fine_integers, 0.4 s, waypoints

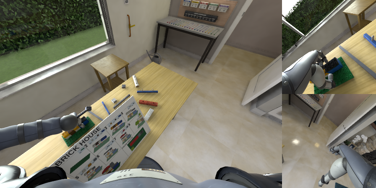R 477 -698 487, 0 -1 -100, 69 -72 0, 96, tips 15 -12 123, 21 106 124, 4 106 125, -13 107 122, -28 104 102. L 387 401 59, 1 -1 -100, -66 -75 0, 26, tips 16 -18 106, 16 -75 107, 6 -44 68, -10 -41 60, -21 -39 54. Base. Head 0 52. Camera 125 0 695, 62 0 -78, 0 -100 0
47656,-69772,48697,29100,11715,-31,9600,1497,-1197,12309,2111,10565,12424,396,10619,12530,-1253,10669,12162,-2814,10436,10223,38715,40104,5910,29330,-11049,128,2602,1602,-1845,10608,1639,-7477,10685,640,-4416,6814,-983,-4093,5964,-2130,-3914,5446,0,0,0,10,9002

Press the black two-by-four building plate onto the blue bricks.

47722,-69783,48583,29180,11747,-2,9600,1493,-1193,12310,2112,10562,12425,393,10615,12531,-1256,10666,12164,-2817,10434,10224,38316,38903,4710,29397,-11055,49,2598,1593,-1832,10606,1640,-7568,10785,641,-4364,7376,-983,-4031,6553,-2130,-4025,5809,-1,0,-6,4,9002
